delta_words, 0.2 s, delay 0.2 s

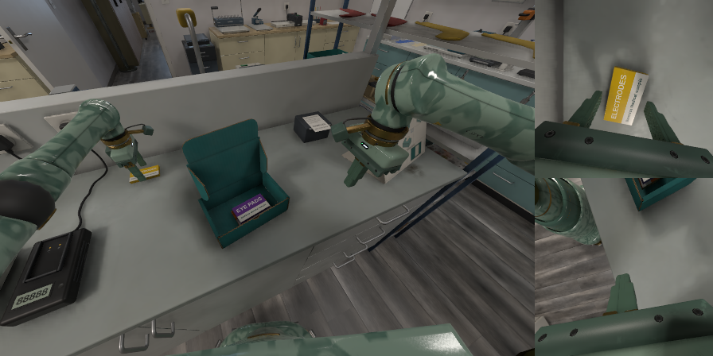R 198 321 274, -9 100 -4, -35 0 94, 0. L -445 456 438, 0 100 1, 39 1 -92, 69. Base. Head -5 49. Camera 483, 0 75 66, 100 0 0

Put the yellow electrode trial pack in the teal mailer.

R right 0 L down 11 tipaway 0 B500500500 E501500
